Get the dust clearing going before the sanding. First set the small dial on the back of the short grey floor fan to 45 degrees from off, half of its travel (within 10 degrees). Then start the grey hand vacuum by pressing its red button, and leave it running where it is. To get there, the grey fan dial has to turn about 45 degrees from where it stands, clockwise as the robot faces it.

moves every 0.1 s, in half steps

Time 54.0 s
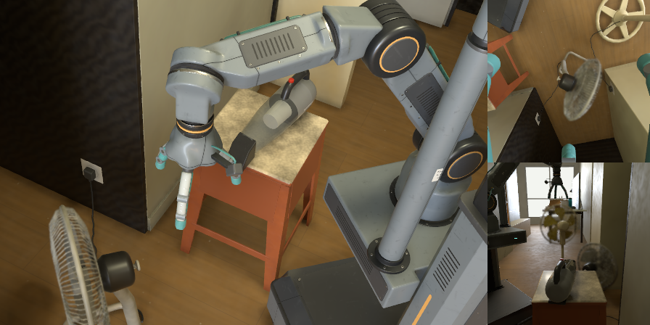C546 R493707436500600500405500468142t500418647i571541647m429541647e567638462

R501498501
R501504501
R501516501e499518499
R501536501e500536500
R501554501e500550500
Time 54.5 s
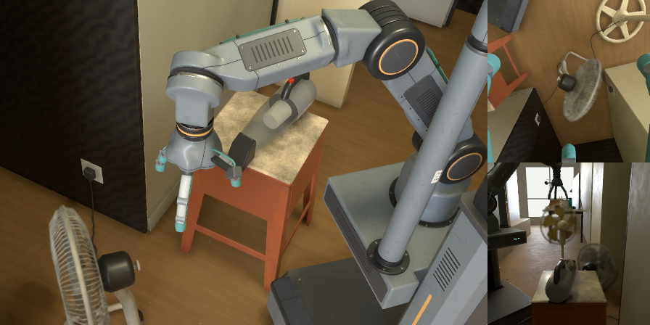C546 R493710436500600500405500468142t500418647i571541647m429541647e567640462

R501560501e500556500
R501558501e500556500
R501556501e500556500
R501550501e500554500
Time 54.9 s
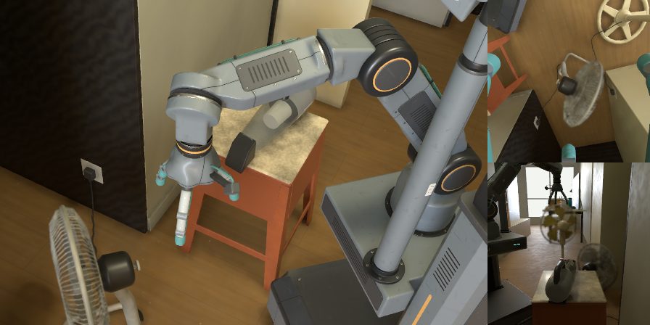C546 R493720436500600500405500468142t500418647i571541647m429541647e567649461

R501538501e500552500
Re500536500
hold
hold
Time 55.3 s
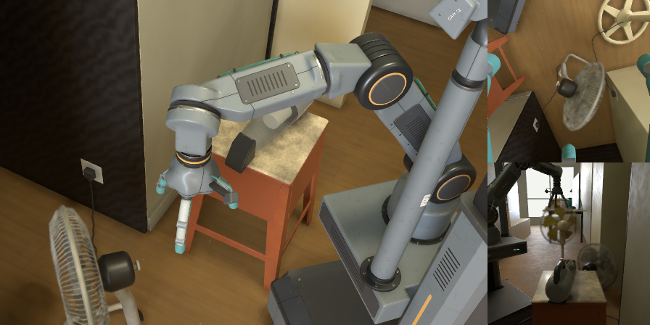C546 R493725436500600500405500468142t500418647i571541647m429541647e567656462

hold
R500508506499500501500t500503500i498499500m502499500
R499520513494502503500t500507502i491495503m509495503
R495538523490504508500t500504500i496498500m504498500
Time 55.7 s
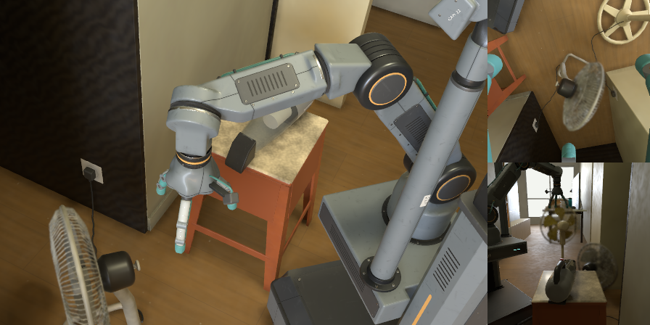C546 R493726436500600500405500468141t500421647i568539647m432539647e567656462

R494556533485508511500t500503499i497499499m503499499
R491578543478512515500t500502499i499500498m501500498
R490598553471516517500t500503499i498499499m502499499
R488608557464520519500t500503500i497498500m503498500
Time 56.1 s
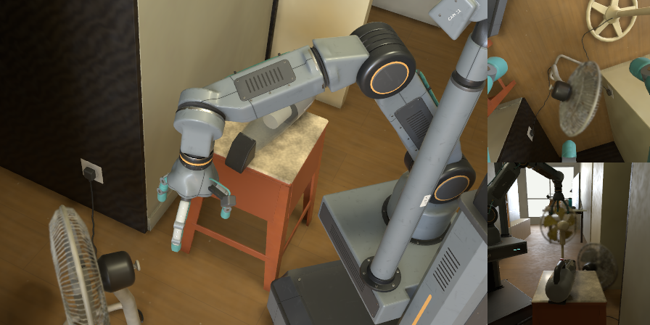C546 R491738442493599489404490473132t500426647i564537647m436537647e569653467

R489610560460522517500t500504500i496497500m504497500
R487606559458524516500t500504500i496497500m504497500
R488602557458526516500t500509500i496498500m504498500
R488596554458528513500i496498500m504498500
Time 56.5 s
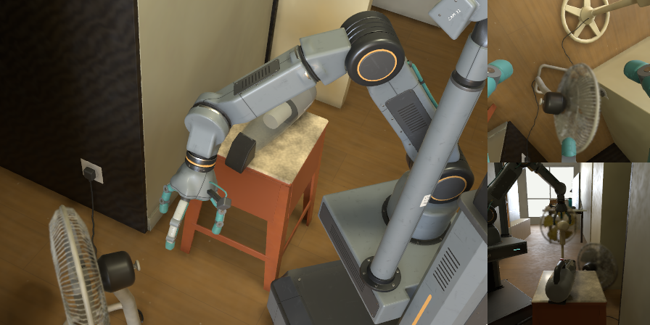C546 R488755450482593468403477489121t500432647i559534647m441534647e566654476

R490594553458530510500t500507500i496498500m504498500
R488592552459530509500t500505500i496497500m504497500
R490590550458532508500t500505500i496497500m504497500
R489586547458532508500t500505500i496497500m504497500
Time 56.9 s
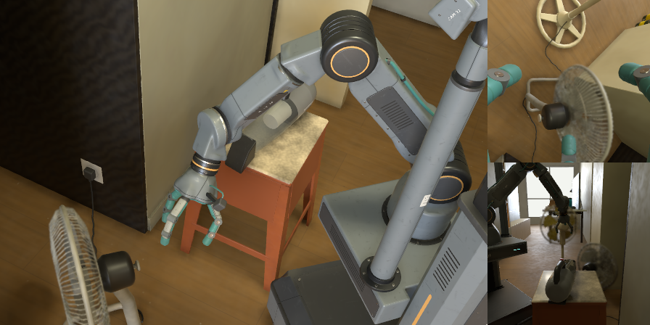C546 R486771457471582451404473511108t500440647i555531647m446531647e558661485

R488584546459532506500t500505500i496498500m504498500
R488584543459534506500t500505500i495498500m504498500
R488584543462534506500t500505500i491495500m505498500
R489584542462536506500t500505500i496497500m504498500
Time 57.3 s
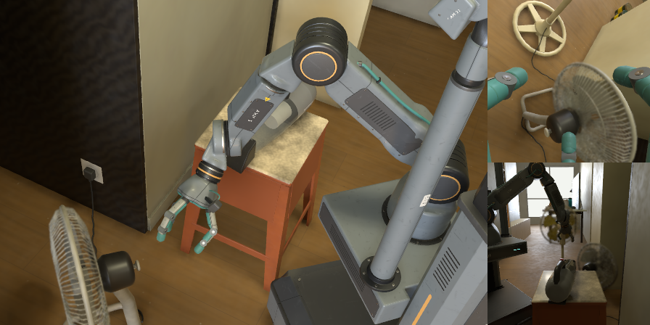C546 R484784464459569440409476534096t500446647i549528647m450529647e548673495

R489582544462536506500t500506500i496497500m509495500
R489582542464538507500t500505500i496498500m504497500
R489584542464538507500t500506500m508495500
R490586540464538507500i495498500m504497500
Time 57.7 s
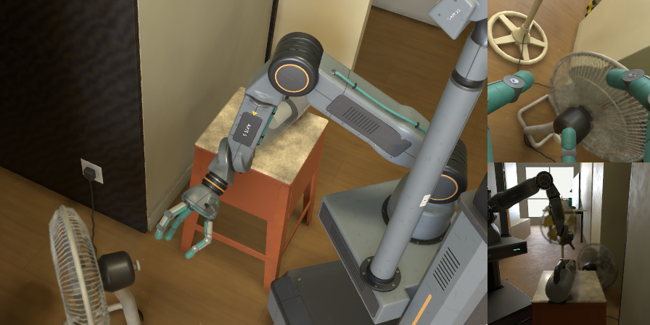C546 R482798470445554437419483556082t500453647i543525647m457525647e540688504

R489588542465536509500t500505500i496498500m504498500
R489590542466536510500t500505500i496497500m504498500
R489592542466538510500t500505500i491495500m504498500
R488596540467538513500t500505500i496497500m504498500
